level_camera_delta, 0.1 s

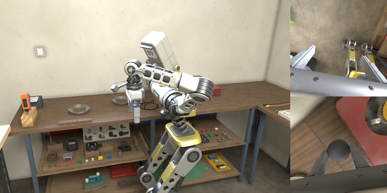R 50 672 2121, 2 99 17, 99 0 -13, 52. L -47 445 959, 0 100 0, -25 0 97, 110. Base. Camera 789, 0 35 94, 100 -1 0

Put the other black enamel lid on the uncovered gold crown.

R549492517500500500490 L500500500 B500500500
